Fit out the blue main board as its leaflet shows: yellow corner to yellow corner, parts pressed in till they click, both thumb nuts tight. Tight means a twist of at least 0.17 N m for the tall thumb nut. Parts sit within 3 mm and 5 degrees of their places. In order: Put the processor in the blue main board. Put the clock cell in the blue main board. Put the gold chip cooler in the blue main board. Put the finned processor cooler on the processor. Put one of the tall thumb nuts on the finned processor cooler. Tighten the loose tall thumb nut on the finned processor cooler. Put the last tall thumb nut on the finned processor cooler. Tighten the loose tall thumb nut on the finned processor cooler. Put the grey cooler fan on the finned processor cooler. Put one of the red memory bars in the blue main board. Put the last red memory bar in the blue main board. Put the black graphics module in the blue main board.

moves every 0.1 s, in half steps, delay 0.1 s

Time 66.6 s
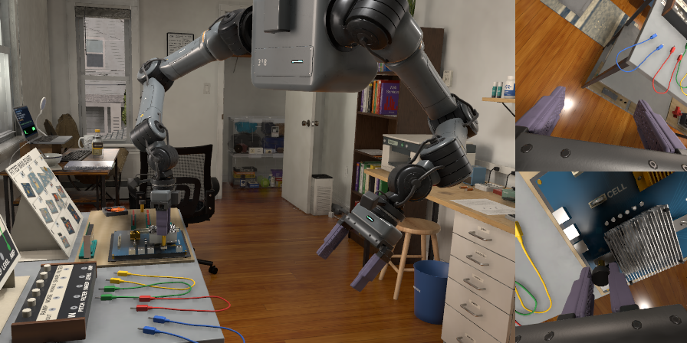C511 R436610586500600500516500599024e419499647 L542589471441580490448472581094e618521541

R500502502500608500500
R500502500500608500500
R500502500500610500500
R500502500500608500500e504506503
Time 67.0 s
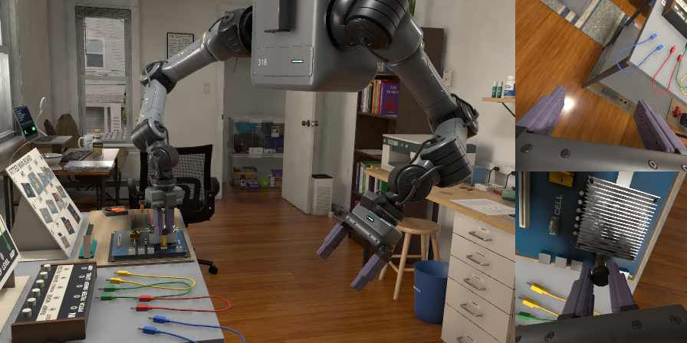C511 R436610586500600500589500545024e421501649 L542589471441580490448472581094e618521541

R500502500500608500500
R500502500500608500500
R500502500500608500500
R500502500500608500500
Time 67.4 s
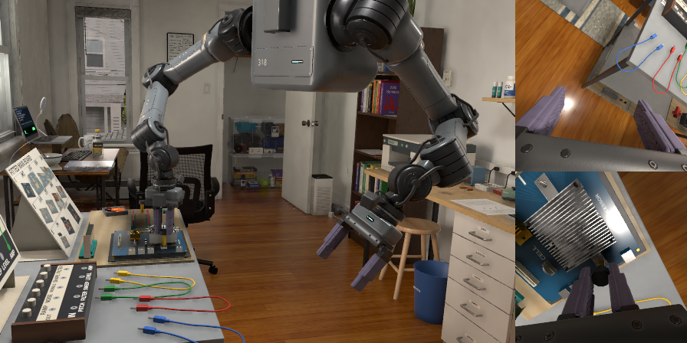C511 R436610586500600500594500465024e423503650 L542589471441580490448472581094e618521541

R500502500500608500500
R500502500500608500500e506508499
R500502498500600500500
R500502500500562500500
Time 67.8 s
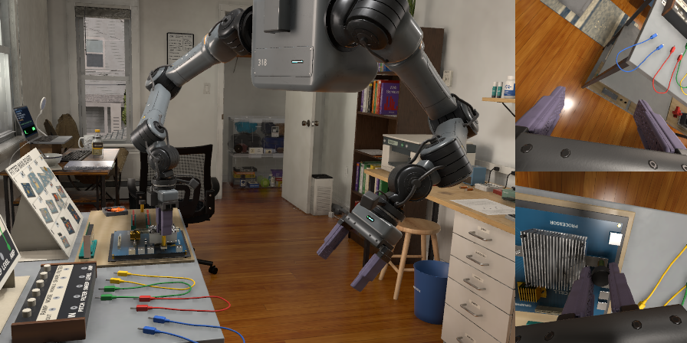C511 R436610586500600500547500411024e424504651 L542589471441580490448472581094e618521541

R500502500500522500500
hold
hold
R500502500500498500510
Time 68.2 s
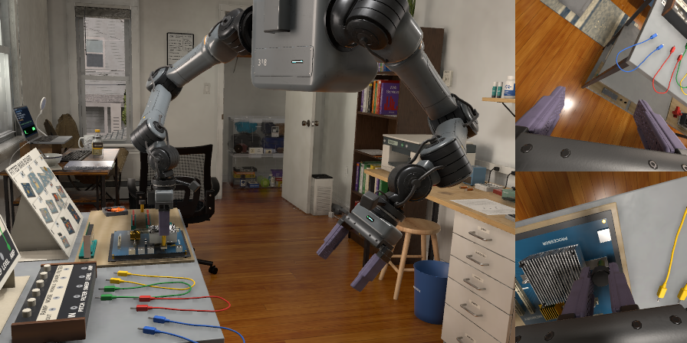C511 R436610586500600500520500402024e425505651 L542589471441580490448472581094e618521541

hold
hold
hold
hold
hold
